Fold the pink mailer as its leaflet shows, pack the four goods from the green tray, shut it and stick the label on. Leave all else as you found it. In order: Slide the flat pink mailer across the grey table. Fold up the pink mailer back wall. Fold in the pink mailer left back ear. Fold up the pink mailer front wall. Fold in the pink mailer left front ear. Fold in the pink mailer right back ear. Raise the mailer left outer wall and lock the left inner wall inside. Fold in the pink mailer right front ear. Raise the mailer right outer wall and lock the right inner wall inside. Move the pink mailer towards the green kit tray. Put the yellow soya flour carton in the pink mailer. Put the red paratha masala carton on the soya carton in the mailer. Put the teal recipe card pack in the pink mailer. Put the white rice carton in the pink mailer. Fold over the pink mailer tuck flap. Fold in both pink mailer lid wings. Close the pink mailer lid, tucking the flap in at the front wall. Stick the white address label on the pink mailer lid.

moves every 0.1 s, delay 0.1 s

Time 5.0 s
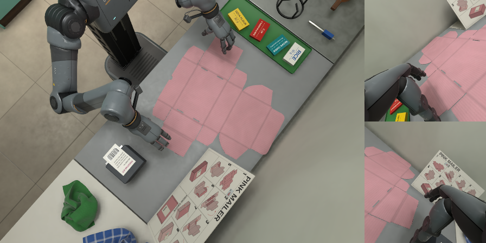C582 R473709266499600500579501439096t517487622i529606624m506607625r482607621e384716296 L534722362500600500421500562096t517513622i529394623m506393625r482393621e525722454

hold
R500498500 L500498500
R500494500e500494500 L500494500e500494500
R500489500e500488500 L500489500e500488501
R500483500e499483501 L500484500e499483501
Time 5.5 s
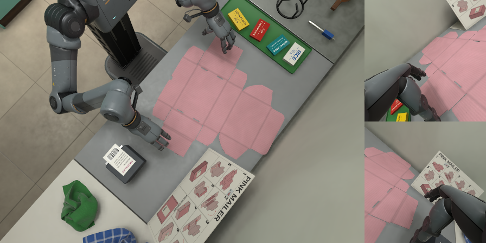C582 R473707266499600500579501439096t517487622i529606624m506607625r482607621e384715296 L534720362500600500421500562096t517513622i529394623m506393625r482393621e526721453

R499479500e500479500 L500479501e500480500
R500474500e501477499 L500474501e501478498
R500474500e502477498 L500474500e502477497
R500477500e501479499 L500477499e501478499
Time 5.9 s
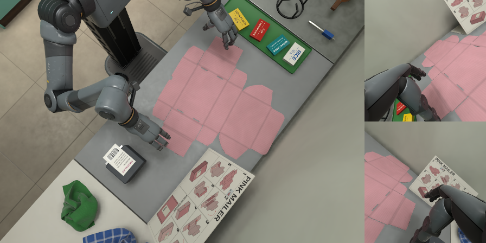C582 R473697266499600500579500439096t517487622i529606624m506607625r482607621e385706296 L534710362500600500421500562096t517513622i529394623m506393625r482393621e526712453

R500480500e500480500 L500479500e500479500
R500480501e500479500 L500479501e500480500
R500480501e500480500 L500481500e499481501
R500480500e500480500 L500481500e500480501
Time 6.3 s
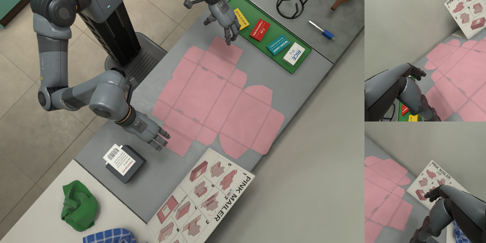C582 R473688266499600500579501439096t517487622i529606624m506607625r482607621e385697296 L534701362500600500421500562096t517513622i529394623m506393625r482393621e526703453

R500481500e500481500 L500481500e500480501
R500480500e500480500 L500480500e500480500
R500479500e500480500 L499479500e500480500
R500479500e500479500 L499479500e500480500
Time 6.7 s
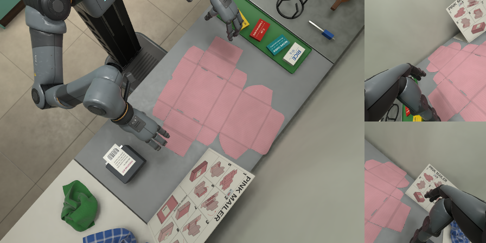C582 R473679266499600500579501439096t517487622i529606624m506607625r482607621e385688296 L534692362500600500421500562096t517513622i529394623m506393625r482393621e526694453

R500480500e500480500 L500480500e500480500
R500481500e499481500 L500481500e500480501
R500481500e500481500 L500481500e500480501
R500480501e500480500 L500480500e500480500
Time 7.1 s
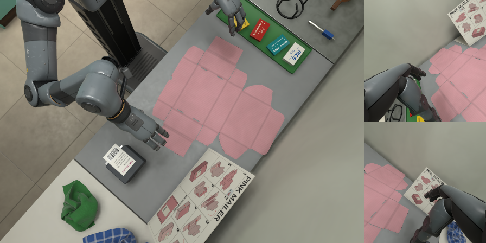C582 R473671266499600500579501439096t517487622i529606624m506607625r482607621e385679296 L534683362500600500421500562096t517513622i529394623m506393625r482393621e526685453

R499480501e499480500 L500480501e499481500
R499481500e499481501 L500481501e499481501
R500484500e499482502 L500485500e498481503
R500489500e498486502 L500489500e498485503
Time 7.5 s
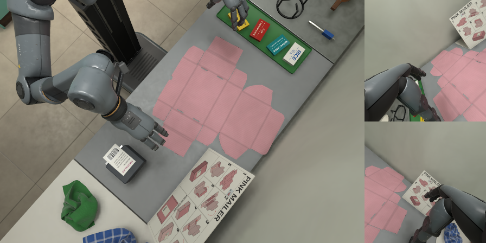C582 R472662266499600500579501439096t517487622i529606624m506607625r482607621e385670296 L534675362500600500421500562096t517513622i529394623m506393625r482393621e526677453

Le499493502
hold
hold
hold
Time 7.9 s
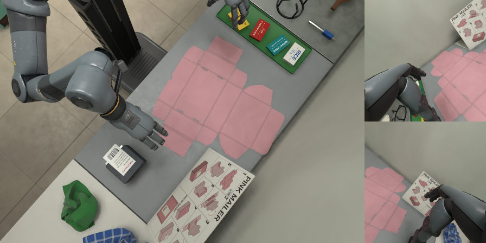C582 R472661266499600500579501439096t517487622i529606624m506607625r482607621e384667297 L534673362500600500421500562096t517513622i529394623m506393625r482393621e525673454

hold
hold
B493500498
B478500495
B463500491
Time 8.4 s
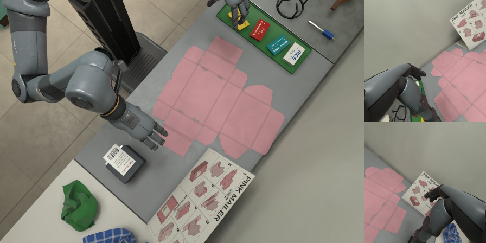C582 R472661266499600500579501439096t517487622i529606623m506607625r482607621e383667297 L533673362500600500421499562096t517513622i529394623m506393625r482393621e525673454

B455501488
B455501487
B463500490
B478500496
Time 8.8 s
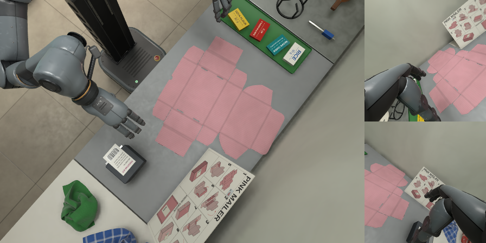C582 R452660276499600500577500436096t517487622i529606623m506607625r482607621e366667309 L517673370500600500423500564096t517513622i529394623m506393625r482393621e512673462

hold
hold
hold
hold
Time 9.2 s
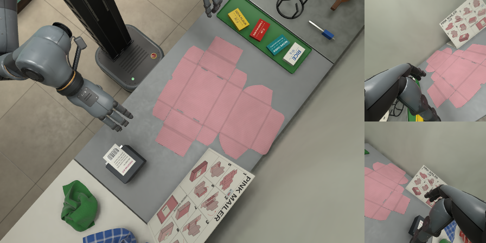C582 R447660279499600500577500436096t517487622i529606623m506607625r482607621e361667313 L512673373500600500424500565096t517513622i529394623m506393625r482393621e508673464

hold
hold
hold
hold
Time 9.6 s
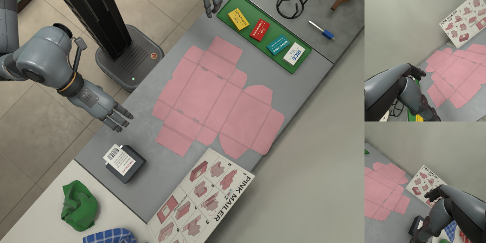C582 R447660279499600500577500436096t517487622i529606623m506607625r482607621e361667313 L512673373500600500424500565096t517513622i529394623m506393625r482393621e508673464

hold
hold
L499500500
L501504497501501501500
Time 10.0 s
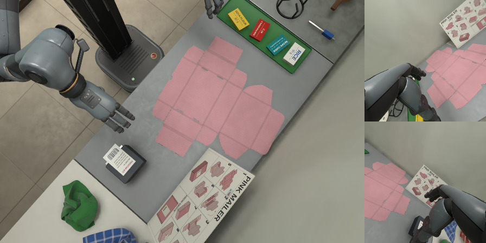C582 R448661278499600500577501436096t517487622i529606623m506607625r482607621e361667313 L513673372500600500424499565096t517513622i529394623m506393625r482393621e508673464

L507512490503502502500e504495496
L514522482504502504500e508490495
L520530478505502505500e510487493
L525536477506502506500e511485491
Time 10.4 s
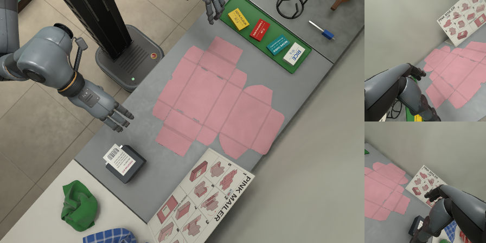C582 R448660279499600500577501436096t517487622i529606623m506607625r482607621e361667313 L516678369497600505425495566096t517513622i529394623m506393625r482393621e510671463

L531539479506500507500e512483490
L538539483505498507500e512482490
L543537488504497506500e511481491
L546533494502495505500e510481492
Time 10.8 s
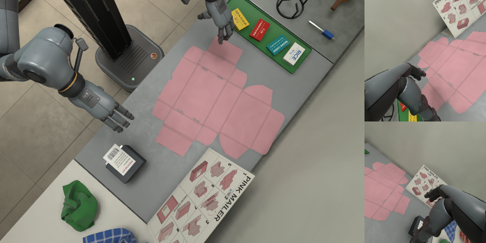C582 R448660279499600500577501436096t517487622i529606623m506607625r482607621e361667313 L528695360487598514427481565096t517513622i529394623m506393625r482393621e515664458

L546527499501494503500e508482494
L541520503500494502500e507485495
L533512504499494501500e505488497
L523507504499496500500e503493499
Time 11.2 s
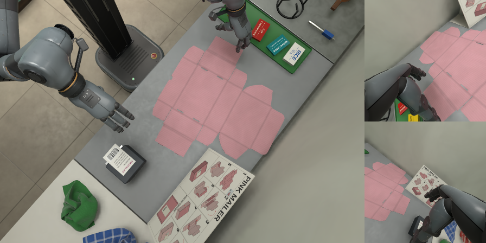C582 R448660278499600500577501436096t517487622i529606623m506607625r482607621e361667313 L547707358479596516423474559096t517513622i529394623m506393625r482393621e519656454

L511503502e502496499
L503501501
hold
hold
